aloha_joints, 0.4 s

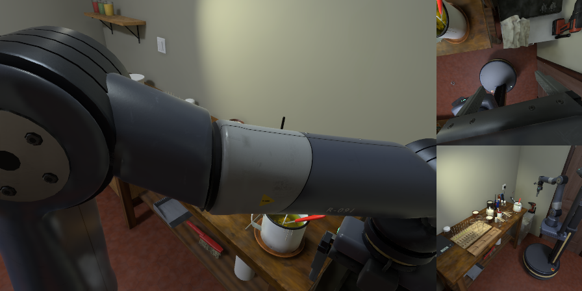R joints 45 17 81 0 82 -45, 348 -289 242, 0 0 -100, 0 -100 0, 110. Torso joints 532. Base. Camera 66 -229 618, 68 50 -54, 61 -79 4
[0.786, 0.298, 1.415, 0.000, 1.428, -0.786, 1.00, 0.532, 0.000, 0.000, 0.000]

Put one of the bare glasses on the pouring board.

[0.785, 0.299, 1.415, 0.000, 1.428, -0.785, 1.00, 0.532, 0.036, 0.106, -0.023]
